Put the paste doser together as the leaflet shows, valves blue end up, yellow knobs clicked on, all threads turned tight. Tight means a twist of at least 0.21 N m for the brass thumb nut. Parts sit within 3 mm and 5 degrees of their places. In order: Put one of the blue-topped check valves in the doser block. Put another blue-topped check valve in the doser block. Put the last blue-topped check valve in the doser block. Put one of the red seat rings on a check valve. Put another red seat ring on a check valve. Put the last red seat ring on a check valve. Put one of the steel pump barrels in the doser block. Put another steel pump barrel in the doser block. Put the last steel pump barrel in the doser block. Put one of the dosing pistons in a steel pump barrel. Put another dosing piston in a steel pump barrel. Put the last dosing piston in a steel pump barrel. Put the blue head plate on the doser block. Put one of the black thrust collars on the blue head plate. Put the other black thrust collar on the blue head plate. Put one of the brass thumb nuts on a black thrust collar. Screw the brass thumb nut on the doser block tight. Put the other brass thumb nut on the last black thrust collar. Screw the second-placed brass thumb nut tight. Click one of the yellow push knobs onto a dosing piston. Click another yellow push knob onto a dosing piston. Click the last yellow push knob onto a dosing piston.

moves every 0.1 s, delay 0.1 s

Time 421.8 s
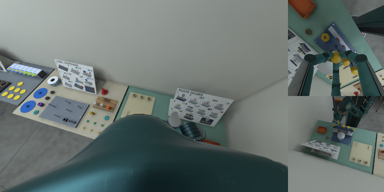C561 R564664268500600500400500493021t500481652i517510652m484509652e500650248

R500505500500500499500
R500509499
R500511499
R500511500
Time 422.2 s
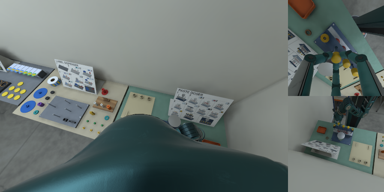C561 R564666267500600500400500493021t500481652i517510652m484509652e498650247

R500510500i479486487m522487487
R500507500i479486487
R500505500i479486487
R500504500i479486487
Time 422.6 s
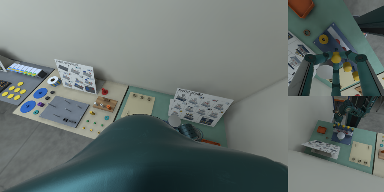C561 R564670267500600500400500493021t500481652i517510652m484509652e495650246

Ri479486487
Ri479486487
R500500500i479486487
Ri479486487
Ri479486487
Ri479486487
Ri479486487
Ri479486487m521487487
R500500500i479486487m521487487
R500504500i479486487m521486487
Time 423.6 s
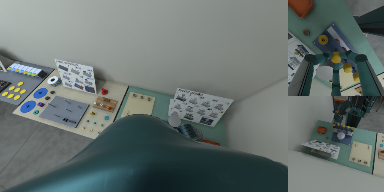C561 R564672267501600500400501493021t500481652i517510652m484509652e494650246

R500508500i479486487m521486487
R500509500i479486487m521486487
R499509500i479486487m521486487
R498512500t500521489i476484484m524485484
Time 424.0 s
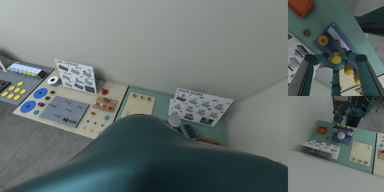C561 R564674268501600500400501493021t500481652i517510651m484509652e493650245

R499514500t500523487i474483482m527483482
R499513500t500525486i471483480m531482478
Ri471483480
hold
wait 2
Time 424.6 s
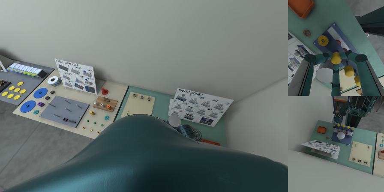C561 R565675268502600501400502493020t500482651i516509650m484509651e493650245

R498509500t500513494i484491492m517490491
R498506500t500501500i499500500m501500500
R499504500t500499500i501500500m499500500
R500501499t500499500m499500500
R500495499t500498500i501500500m499500500
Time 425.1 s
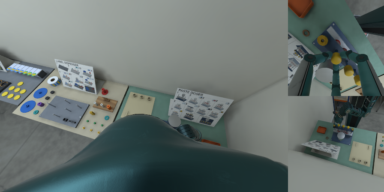C561 R564674268501600500400501493024t500480652i518510651m482510652e493650245

R499487500t500498500i501501500m499501500
R500477499500502500500t500497500i503502500m497502500
R502470496500505500500t500498499
R508472487500508500500t500497500m497502500
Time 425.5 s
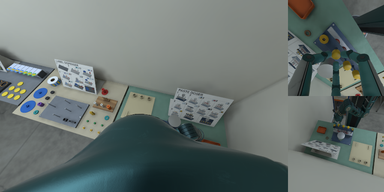C561 R564667267501600500400501496030t500477652i520512651m480511652e496650246

R514478479500511501500i501501501
R512484480500509501500t500498501i501501501m498501500
R508489486500506500500
R503494493
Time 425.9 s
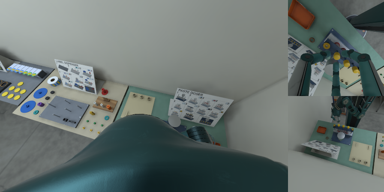C561 R568658259500600501400500509035t500474652i522513652m478513652e506649249

Rt500499500i501500500
hold
hold
hold
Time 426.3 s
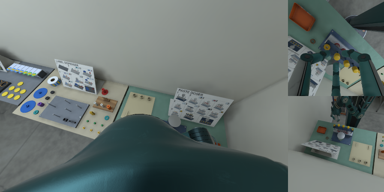C561 R569657258501600500401501510036t500473652i523513652m477513652e509649249

hold
hold
hold
hold
hold
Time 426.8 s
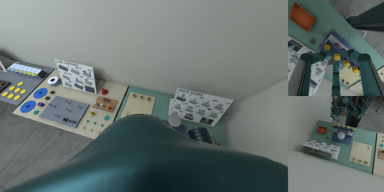C561 R569657258501600500401501510036t500473652i523513652m477513652e509649250

hold
hold
hold
hold
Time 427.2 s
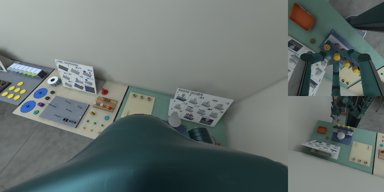C561 R569657258501600500401501510036t500473652i523513652m477513652e509649249

hold
hold
hold
hold
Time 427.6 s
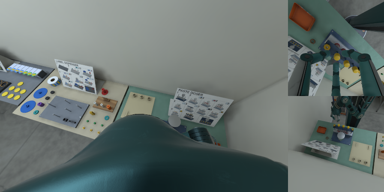C561 R569657258501600500401501510036t500473652i523513652m477513652e509649249

done
